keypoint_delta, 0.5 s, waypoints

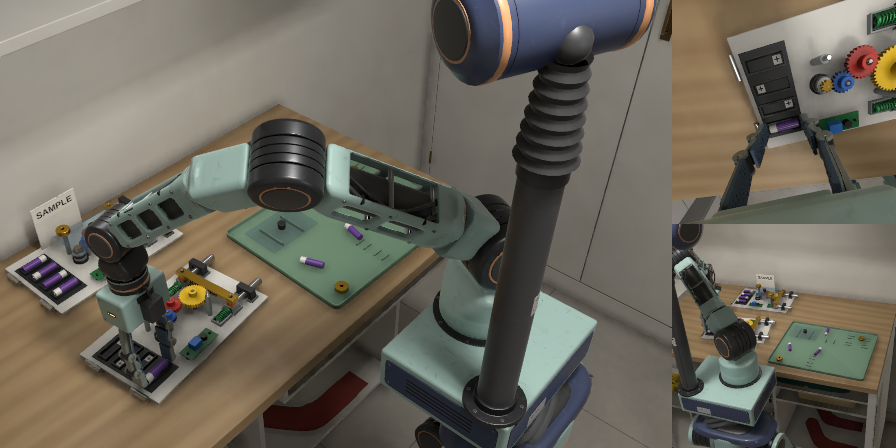R -309 1027 862, 6 100 -4, 55 0 83, 56. Base. Camera 1068, 0 64 77, 100 0 0

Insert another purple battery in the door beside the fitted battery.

R517442534496500498501500505 B500500500
